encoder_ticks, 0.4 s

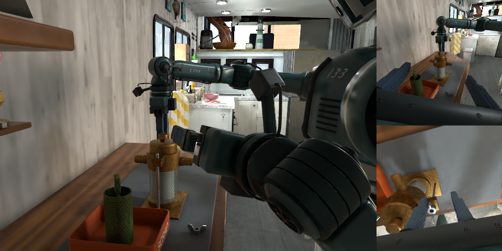R joints 95 27 -88 71 -87 97 37, 560 -163 1110, -1 -1 -100, 11 -99 1, 46. L joints -11 31 46 136 -64 77 -52, 323 258 1208, 52 -85 -7, -83 -49 -26, 110. Torso joints 484. Base. Camera 258 666 1316, 25 -95 -20, -97 -25 0
3132,2358,1050,2853,1060,3150,2474,46,1922,2395,2573,3597,1319,2922,1460,110,484,0,0,2048

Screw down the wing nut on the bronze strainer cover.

3131,2462,1058,3012,1066,3154,2529,46,1921,2394,2575,3598,1320,2924,1460,110,484,0,0,2048
